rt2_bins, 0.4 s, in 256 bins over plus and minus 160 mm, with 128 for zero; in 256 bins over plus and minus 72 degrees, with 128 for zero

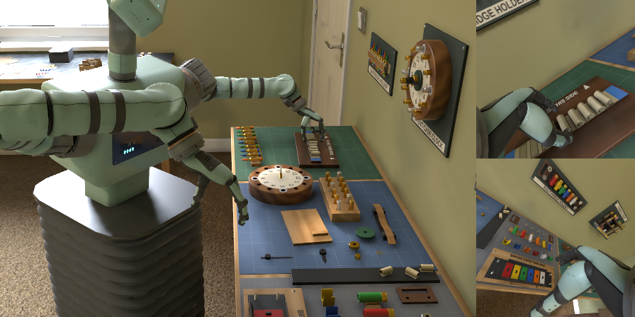R 468 -148 276, 1 0 -100, 99 17 1, 81, tips 13 -10 103, 18 89 104, 3 90 105. L 153 706 47, 19 -25 -95, -79 -62 0, 27, tips 13 -12 105, 13 -67 106, 6 -36 62. Base. Camera 1002 -752 753, -57 70 -42, 78 63 -1

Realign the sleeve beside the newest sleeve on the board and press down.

0 128 128 128 128 128 128 0 128 128 128 128 128 128 128 128 128 144 139 132 128 128 128 170 128 128 128 128 128 128 128 128 128 128 128 128
